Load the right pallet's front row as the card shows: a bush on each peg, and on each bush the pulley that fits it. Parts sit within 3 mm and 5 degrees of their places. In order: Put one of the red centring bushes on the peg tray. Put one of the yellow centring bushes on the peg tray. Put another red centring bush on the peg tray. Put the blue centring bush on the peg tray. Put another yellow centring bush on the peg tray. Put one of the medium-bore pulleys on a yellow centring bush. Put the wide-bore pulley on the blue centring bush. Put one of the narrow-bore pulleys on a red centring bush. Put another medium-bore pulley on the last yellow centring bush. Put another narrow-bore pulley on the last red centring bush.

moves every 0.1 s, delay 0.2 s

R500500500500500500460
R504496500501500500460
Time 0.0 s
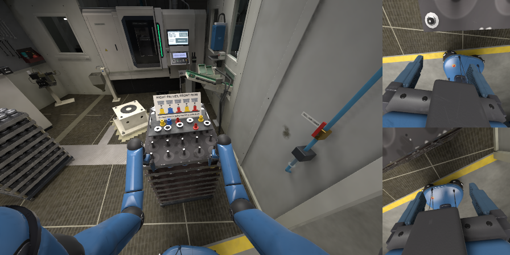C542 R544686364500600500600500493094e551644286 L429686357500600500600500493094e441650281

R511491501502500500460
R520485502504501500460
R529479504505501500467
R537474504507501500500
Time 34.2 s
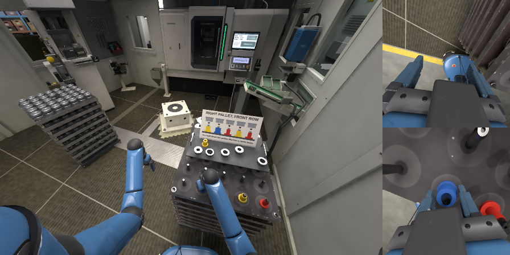C542 R518696333492597522593500537053e551657247 L429686357500600500600500493094e441650281

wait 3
R500499500
hold
R500499500
hold
hold
R500491500
R500482502
R500475512500501500500
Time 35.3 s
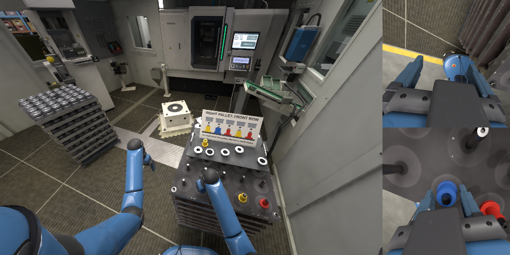C542 R518696333492597522593500537053e551657248 L429686357500600500600500493094e441650281

R500471523499501500493
R501467534499502499500
R502466540498502499500
R504467543498502499500
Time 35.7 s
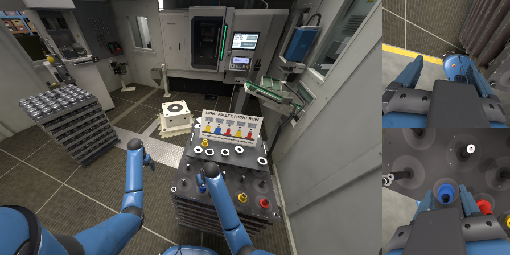C542 R518684340492597522593500536053e547655260 L429686357500600500600500493094e441650282

R505470545
R506474547499502499500
R507478550499502499500
R507486552499502499500
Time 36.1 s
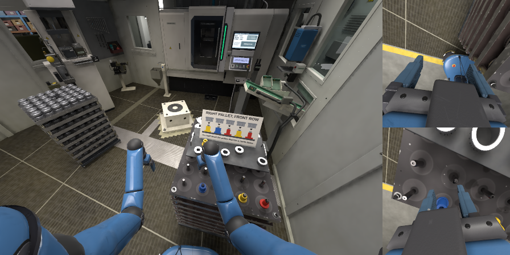C542 R520671359494598519594500533046e543646281 L429686357500600500600500493094e441650281

R507493553499502500500
R507499553499501500500
R508504553499501500500
R507506548
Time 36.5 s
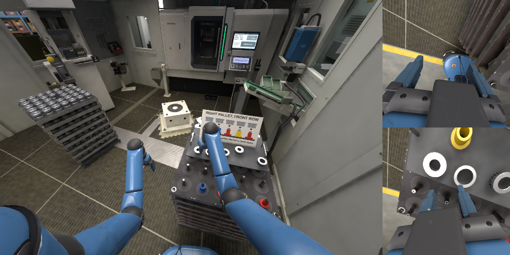C542 R523665382495598517595500530046e542631301 L429686357500600500600500493094e441650281

R506507540500502500500
R504506530
R502504520
R501502510
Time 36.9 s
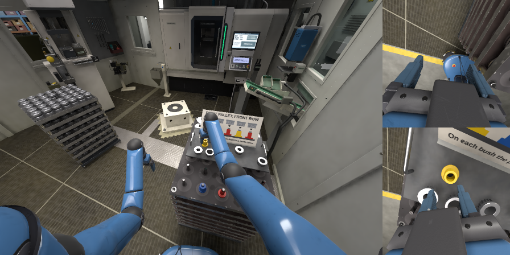C542 R526668402496599514596500528046e542612315 L429686357500600500600500493094e441650281

hold
hold
hold
hold
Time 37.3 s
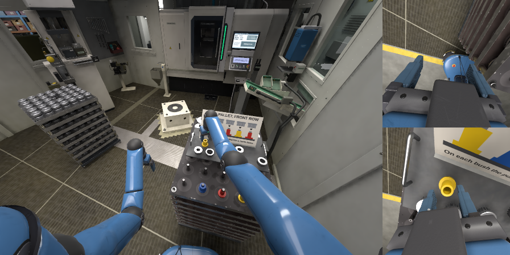C542 R526669406496599515596500528046e542608318 L429686357500600500600500493094e441650281

hold
hold
R500500499
hold
hold
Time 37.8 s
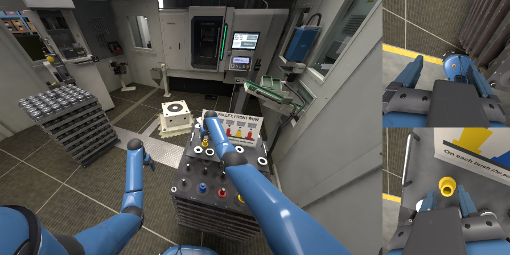C542 R526669405496599515596500528046e542608317 L429686357500600500600500493094e441650281

hold
R500508500
R500515500
R500518500
R500517500500500500471
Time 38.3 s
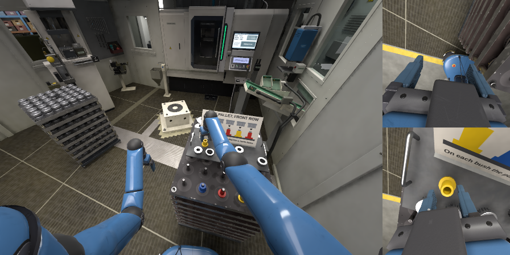C542 R526672405496599515596500528046e542608318 L429686357500600500600500493094e441650281

R500512500
R500505500
hold
hold
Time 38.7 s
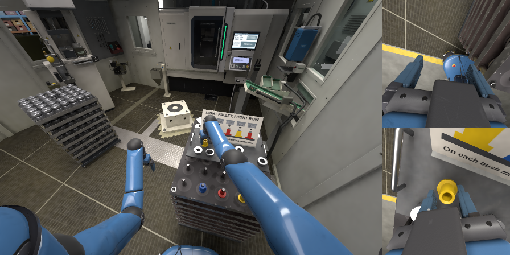C542 R526678405496599515596500528041e542606319 L429686357500600500600500493094e441650281

hold
hold
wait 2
R499494497
R497486494500499500500
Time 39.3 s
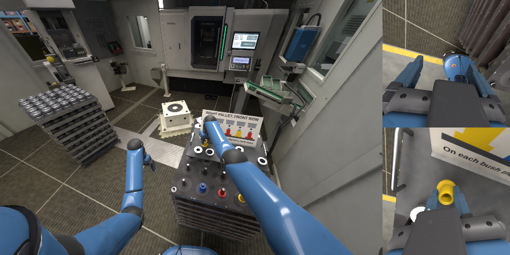C542 R526678405496599515596500528030e542606319 L429686357500600500600500493094e441650281

R492478487500498500500
R488474478499497500500
R483476467499496500500
R479479459499495500500
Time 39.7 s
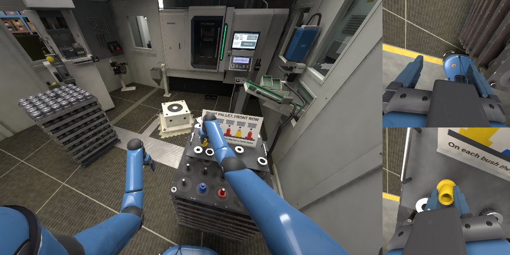C542 R524671401495599515595500530030e541613314 L428686357500600500600500493094e441650281

R476488454499495499500
R474496453499495499500
R474504453499495500500
R474509454499495500500
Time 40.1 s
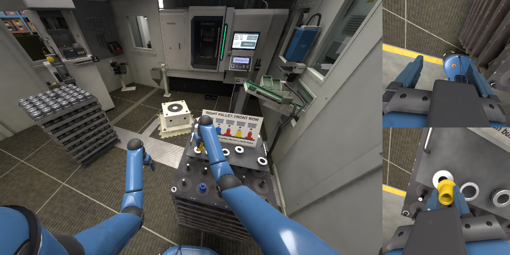C542 R513664381495599514593499538030e537631300 L429686357500600500600500493094e441650281

R474513454499495500500
R474514454499495500500
R474516455500495501500
R474517456500495501500
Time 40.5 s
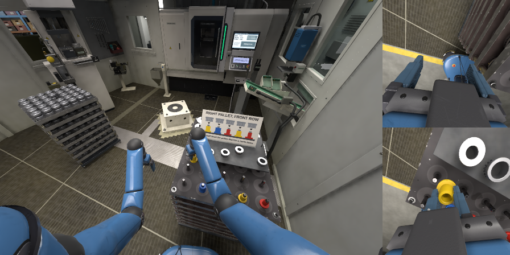C542 R503668364494599514590499543030e535639289 L429686357500600500600500493094e441650281

R477516461500495500500
R480513467500496500500
R485510475500497501500
R490508483
